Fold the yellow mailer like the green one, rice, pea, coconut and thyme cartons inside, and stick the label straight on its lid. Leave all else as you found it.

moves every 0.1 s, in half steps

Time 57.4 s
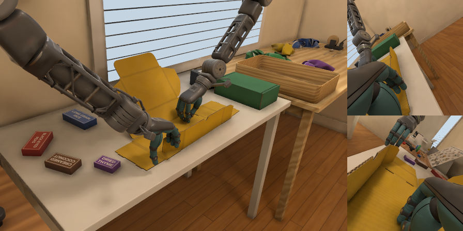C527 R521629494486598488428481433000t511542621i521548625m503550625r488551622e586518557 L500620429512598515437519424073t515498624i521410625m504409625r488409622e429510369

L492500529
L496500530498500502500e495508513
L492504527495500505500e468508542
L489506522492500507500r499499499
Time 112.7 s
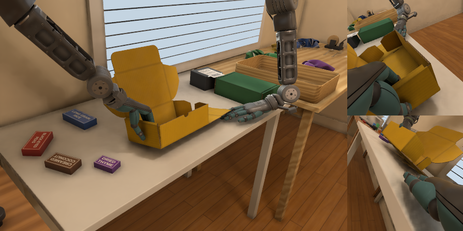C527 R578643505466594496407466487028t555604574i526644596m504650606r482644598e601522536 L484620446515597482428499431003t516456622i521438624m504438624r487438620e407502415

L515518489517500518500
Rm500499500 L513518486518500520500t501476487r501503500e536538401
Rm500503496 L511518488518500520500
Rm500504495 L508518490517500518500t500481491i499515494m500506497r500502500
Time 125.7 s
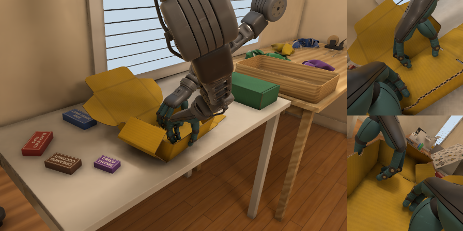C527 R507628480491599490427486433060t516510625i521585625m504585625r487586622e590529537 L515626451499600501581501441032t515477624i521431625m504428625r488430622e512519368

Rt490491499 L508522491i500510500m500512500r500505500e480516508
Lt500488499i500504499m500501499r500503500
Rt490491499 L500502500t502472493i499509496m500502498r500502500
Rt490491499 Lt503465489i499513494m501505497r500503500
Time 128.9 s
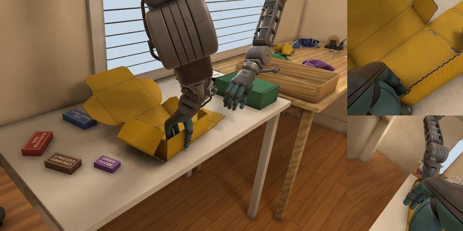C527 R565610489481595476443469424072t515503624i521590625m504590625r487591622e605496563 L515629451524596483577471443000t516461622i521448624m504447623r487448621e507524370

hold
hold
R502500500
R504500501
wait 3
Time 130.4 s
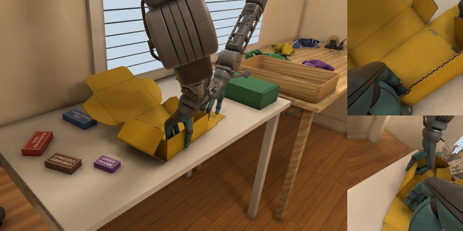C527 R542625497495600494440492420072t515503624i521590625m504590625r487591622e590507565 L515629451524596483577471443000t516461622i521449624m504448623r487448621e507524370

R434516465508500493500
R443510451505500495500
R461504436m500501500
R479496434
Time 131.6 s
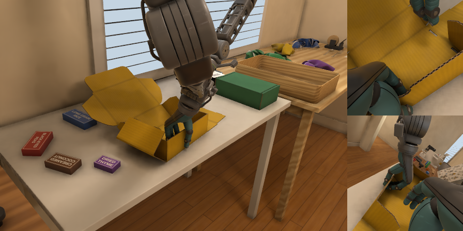C527 R527611492487598483442479422073t515503624i521591625m504591625r487591622e584505570 L515629451524596483577471443000t516461622i521449624m504448623r487448621e507524370

R495514540473500519500
R495516540473500519500
R498516538473500519500
R496516538473500519500
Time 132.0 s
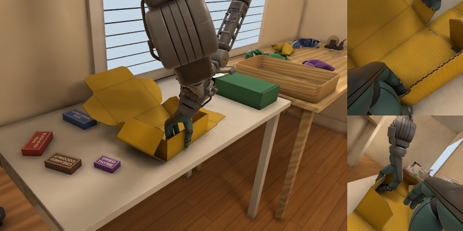C527 R525614500474590465446456428073t515503624i521591625m504591625r487591622e578505573 L515629451524596483577471443000t516461622i521449624m504448623r487448621e507524370

R498516536475500519500
R499514534476500517500
R499508522485500511500
R498502508495500505500
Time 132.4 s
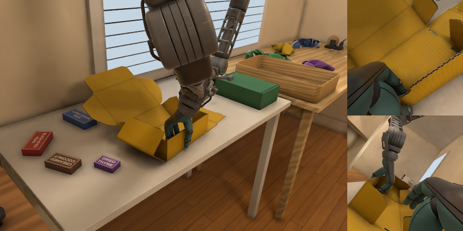C527 R524616505465581453452441435073t515503624i521591625m504591625r487591622e574509571 L515629451524596483577471443000t516461622i521449624m504448623r487448621e507524370

hold
R502500498
hold
Rt516509502i501509499m500504501r500501500
Rt545533494i502523494m500517500r499511499
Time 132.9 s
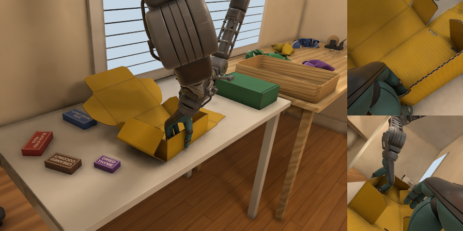C527 R524616505465581453452441435073t525507626i522597625m504594626r487592622e574510570 L515629451524596483577471443000t516461622i521449624m504448623r487448621e507524370

Rt555559477i504538483m500539494r498525495
Rt536574459i504539477m500547485r496544483
Rt498570455i503523484m501536482r496537482
Rt484544470i501510492r498520487
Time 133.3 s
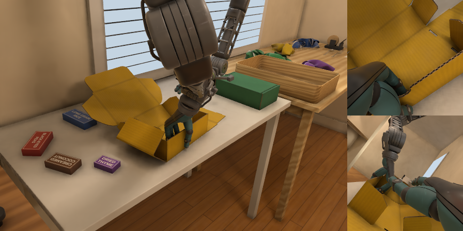C527 R524616505465581453452441435034t569592581i526638603m504644610r483637605e574510570 L515629451524596483577471443000t516461622i521449624m504448623r487448621e507524370

Rt484520487i501506493m500510491r499509492
Rt492506496m500506494r499506493
R497504503t496503498m500505495
R475524521r500502497
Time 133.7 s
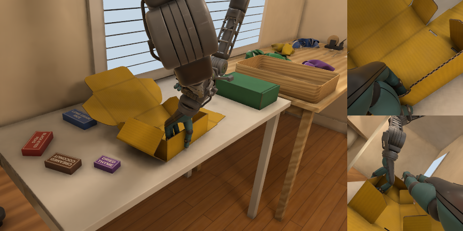C527 R524617506465581453452441435029t557604573i527643597m504652603r482644598e574510570 L515629451524596483577471443000t516461622i521449624m504448623r487448621e507524370

R451546538t499501500i500501500
R454560535t499500502
R473562521t499500501
R497554503
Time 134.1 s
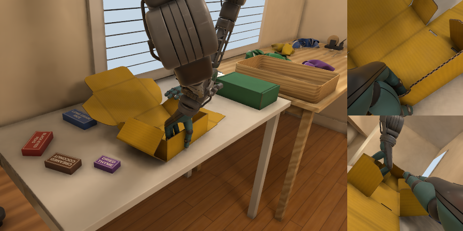C527 R515629512465581453452441435029t555604574i527644597m504653602r482645597e564518565 L515629451524596483577471443000t516461622i521449624m504448623r487448621e507524370

R511540494t501500500i500500499
R526522485t501500500e497514485
R533510481i500499500m500499502
R536506475t499500500i500500501m500497505
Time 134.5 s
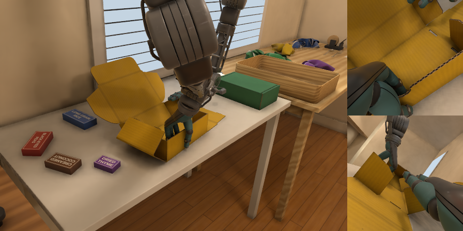C527 R520631509464580452453440436032t556604574i527643597m504659595r482647595e563522561 L515629451524596483577471443000t516461622i521449624m504448623r487448621e507524370

R537506473t501500500m500496506
R534510475t499500500m500495507r501498503
R532514476i500499500m499492509
R534516475t499500500m499493508
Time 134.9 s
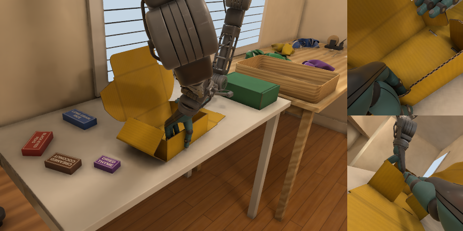C527 R526633503464580452453440435028t555604574i527642599m505652603r482649592e567523559 L515629451524596483577471443000t516461622i521449624m504448623r487448621e507524370

R532516474r501495506
R526516475i500499500m499498502r501495507
R518514475i500503496m500502497r501494507
R513514476i502503496m500504496r500493508
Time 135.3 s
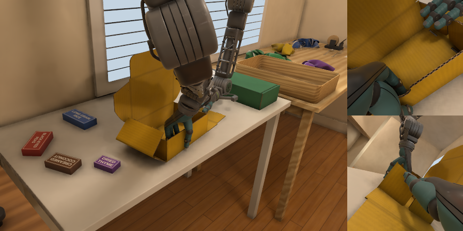C527 R530635499464580452452440436027t555604574i522642599m504651605r483647595e569525556 L515629451524596483577471443000t516461622i521449624m504448623r487448621e507524370

R515518477i504503496r500494507
R514516483i504501498r500493508
Ri505497502r500493508
Ri506500499r501492509
Ri507497502r501492510
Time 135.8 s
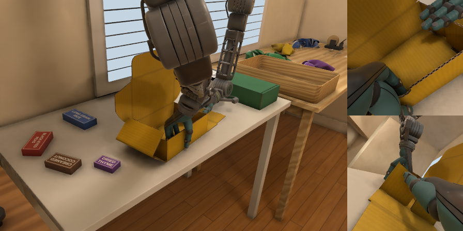C527 R530635497463579451452439437030t555604574i519644596m504653602r481647594e569526554 L515629451524596483577471443000t516461622i521449624m504448623r487448621e507524370

Ri509500499 Lt502478490i499511494m500503498
Ri513496502r502491511 Lt501492497i500504498m500501499r500501500
Ri511499498r502491511 Lt500501500i500499500m500499500r500499500
Ri511498498r502490512 Lt500502500i500496501m500496501r500496500
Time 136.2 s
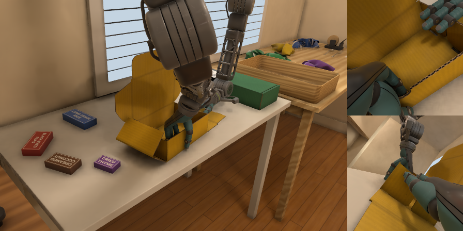C527 R531635497463579451452439437030t555604574i527644594m504653602r484648593e569527554 L515629451524596483577471443001t516464623i521450622m504448622r487448621e507524370

Ri508502495r501489512 Lt500503500i500493501m500494501r500495500
Ri507499501 Lt500506500i500486502m500489502r500491500
Rr499490511 Lt500507501i500484503m500487503r500490500
Ri504497505r498489511 Lt499507501i500482504m500486504r500493500
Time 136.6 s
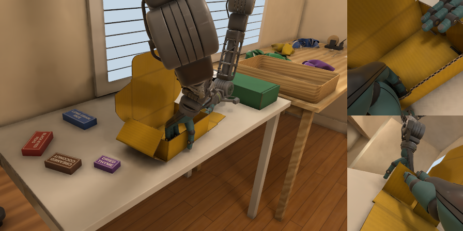C527 R531635496463579451453439436031t555604574i532647589m504653602r484645597e569527554 L516629450524596483577471443013t516471623i521444621m504442621r488440620e507524370

Ri503495507 L501510496t499511501i500476504m500479505r500485501
R504512501i502494508r498490510 L500504498t500508501i500471504m500476505r500485501
Ri501491510r498491508 L498490498t500504501i501469504m500474505r500484501
Ri501493509r498492508 L500458498505500507500i501471503m499477504r500488501
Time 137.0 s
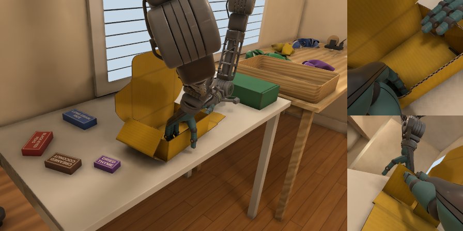C527 R531635496463579451453439437031t555604574i531646591m504653602r484642600e569527554 L516626450523596483577471443042t515480625i521423625m504422625r488423621e507523369

Ri500493509r497492508 L506424491510500512500t500503500i501473500m499480502r500494500
Ri500494509r497493507 L512406484514504513500t500515500i500486498m500488499r500489500
Ri500493509r496493507 L500414480515508514500t500525500i500490500m500487499r500481500
Ri501492510 L481438473520516511500i500496500m500493499
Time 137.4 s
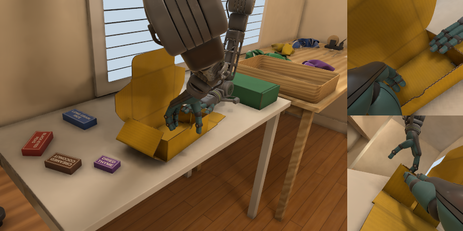C527 R531635496463579451453439437031t555604574i527646593m504653602r483643599e569527554 L516609447513599492577485438082t515498625i521400625m504402626r488406622e507514359

Rr497494506 L464462466523524507500i500500501
Ri502492510 L455476462523528505500
Ri503493508r497495506 L459480464524528503500
Ri504492509r497495505 L462484467524528503500
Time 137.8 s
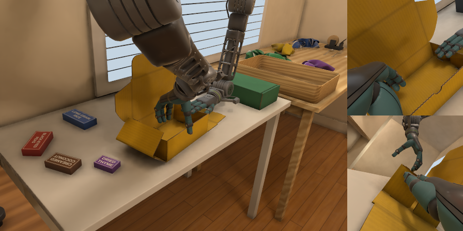C527 R531635496463579451453439437030t555604574i524645594m504653602r483645598e569527554 L508604440510599507563499422089t515505625i521401625m504401625r488401621e491507347

Ri505491510 L462486467526528504500
Rr496495505 L466490470526528504500
Ri506491510r496495505 L467492472524528503500
L469494475524528503500
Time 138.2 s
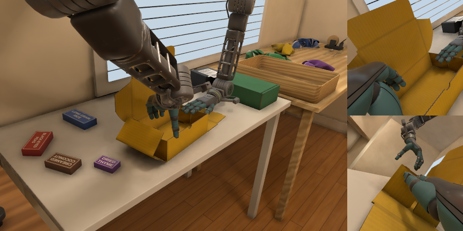C527 R531635496463579451453439437030t555604574i525645595m504653602r483644598e569527554 L500601435510597523545516412089t515505625i521401625m504401625r488401621e474501341

Ri507490510 L471496475524528503500
Ri507490511r496495505 L473500476524528503500
L472502480524528503500
Ri508490510 L473504482524528503500
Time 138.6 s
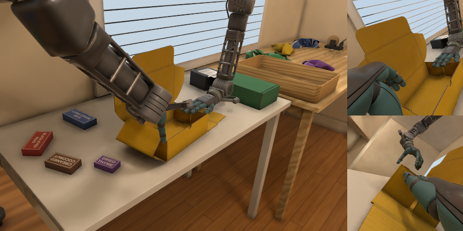C527 R531635496463579451453438437030t555604574i525645595m504653602r483644598e569527554 L495601431514592537525533409089t515505625i521401625m504401625r488401621e458498343

Ri508490510r496496505 L475506482524528503500
L477508483524530503500
Ri507490510r496495505 L478510487524530503500
Rr495495505 L478512489524528503500
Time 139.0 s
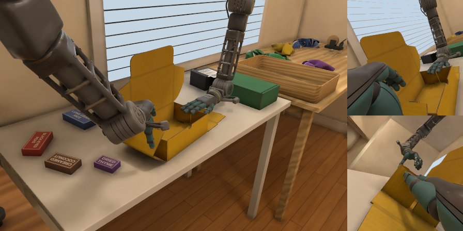C527 R531635496463579451453438437030t555604574i526644596m504653602r483646597e569527554 L490603429520585549505549413089t515505625i521401625m504401625r488401621e447499347

L480514489524528501500
Rr496494506 L479516491524530501500
Ri507489511 L480518496524530503500
L480520498524528503500
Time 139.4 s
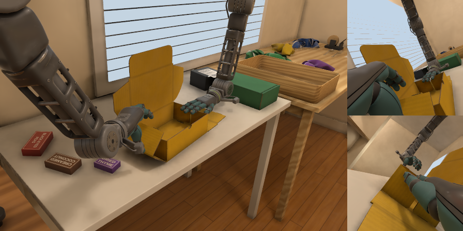C527 R531635496463579451453438437030t555604574i526644596m504653602r482645597e569527554 L486606428530576558486563424089t515505625i521401625m504401625r488401621e442504353

Ri507489511 L480524498524528503500
L480526500524528503500
L479526502522530503500
Ri507489511 L479528504522530503500
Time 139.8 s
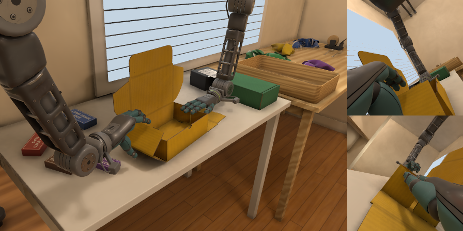C527 R531635496463579451453438437030t555604574i527644596m504653602r482645597e569527554 L482611429541566563470575441089t515505625i521401625m504401625r488401621e441512361

L478526506522526505500
Rr497495506 L489518504514516503500
hold
hold
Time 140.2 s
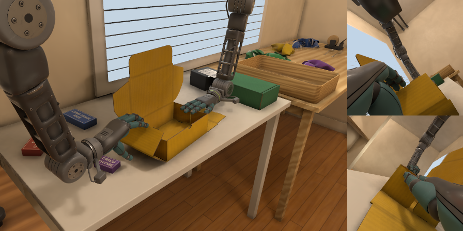C527 R531635496463579450453438437030t555604574i527644596m504653602r482646596e569526554 L480614430546561564463579451089t515505625i521401625m504401625r488401621e440518368

Rr497494506
L503500503t500498500i500503500m500503500r500502500
Rr498494507 L518500520t500494501i500504501
Rr498494507 L533500538498500502500t500497500i500504500m500505501r500505500
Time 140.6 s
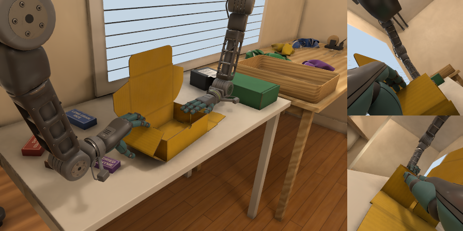C527 R531635496463579450453438437030t555604574i527644596m504653602r482646596e569527554 L482614433546562564463579450082t515501625i521404626m504404625r488403621e441518368

L533498538495500505500t500498499m500503500
Rr497495506 L524496524490500506500i500502499m500505500r500505500
Ri507489510r497495506 L514494513490500506500t500498500i500503500
Rr496494506 L514492513490500506500t500496501i500502500m500501500r500505500
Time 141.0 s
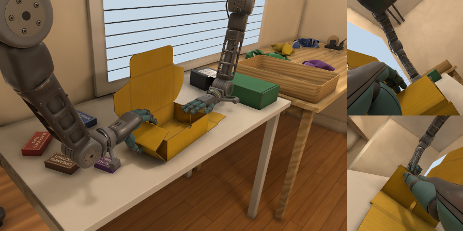C527 R531635496463578450453438437029t555604574i527643597m504653602r483647595e569526554 L486613438543567560460574446077t515500624i521408625m504409625r488408621e440517367

Ri507489510r496492508 L512492513490500506500t501482501i500508501m500503500
L510496510490500506500t502467498i499516500m500508499e489488496
Ri507490509r495492508 L510498510490500506500t502461494i499520499m500510499e488490497
Rr494493506 L510498510490500508500t502475496i500512500m500506500
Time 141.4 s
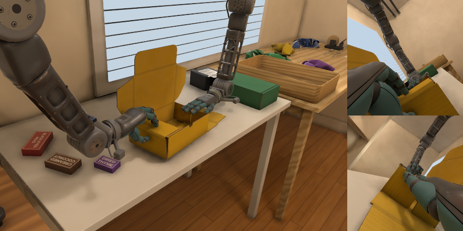C527 R531634496462578450453438437028t555604574i527642598m504653602r484645598e569526554 L488613441540574555456568441033t516469623i520425626m504417624r488411621e438515365

Rr494492507 L510498510490500508500t499518501i501494500m500501501r500505500
Ri507492508r493493505 L512498513490500508500t499525502i501494500m500502501r500508500
Rr493494504 L513500515488500510500t499524500
Ri507492508r493495503 L512502513483500511500t500510499i500502500m500505500r500506500
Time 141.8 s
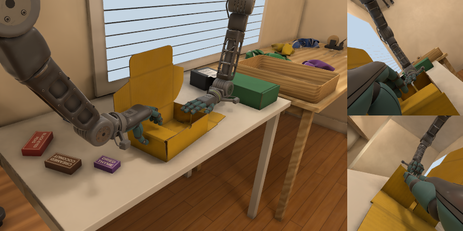C527 R531635496463578451453438437029t555604574i527643597m504653602r481643598e569527554 L490613443534581548452559435059t515493624i521419626m504420625r488419621e437513364

Rr495495503 L512502511481500512500t500502499i500503500
Rr497495503 L512504511481500514500t500502500i500505500m500504500r500504500
Rr498495504 L510504508476500517500t501489500i500504499m500502499r500505500
L509506506471500520500t501476499i499509498m500504499
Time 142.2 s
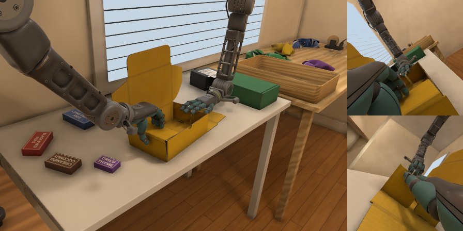C527 R531635496463579450452438437030t555604574i528644596m504653602r480642597e569527554 L491614445524591534446541426052t515492624i521425625m504424625r488425621e435511364

Ri506490510r499498502 L507510506471500522500t503464495i499514497m500506498
Rr499497504 L507516506469500522500t503465492i499516496m500508498
Ri505490510r499498503 L509520508471500520500t503474493
Rr499497505 L508524510473500521500t502475492i500516496m500511499r500510500
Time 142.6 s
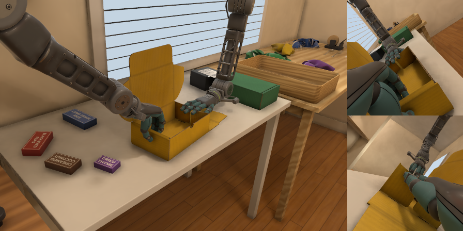C527 R531635496463579450453438437030t555604574i529644596m504653602r481644596e569527554 L491618445508599513442515420020t516470622i520437623m504432623r488426621e431511368

Ri503489511r499497505 L509526506476500517500t501484495i500513497r500511500
Rr500496506 L507526506479500514500t501487497i500510498r500510500
L507526508486500509500t501492499i500503500m500501501r500504500
Ri502489511 L505520505490500506500t501493499i500499501
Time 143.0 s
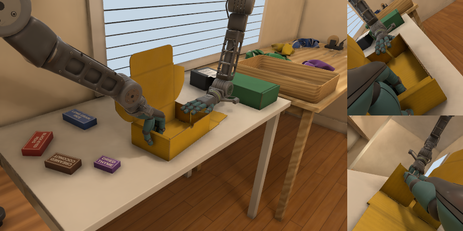C527 R531635496463579450453438437030t555604574i529644596m504653602r483646596e569527554 L491622444498600499442498419010t515467622i520445622m504440623r488438622e430515374

Rr499494507 L503514503495500503500t501493498i500497501m500499500
Ri502489511r498494507 L502508500498500502500t501487496i500505499m500505499r500505500
Ri502489511r498494507 L500506500t501482495i500509498m500506499
Ri502489511r497494507 L500506500500500500500t502478492i500513496m500507499
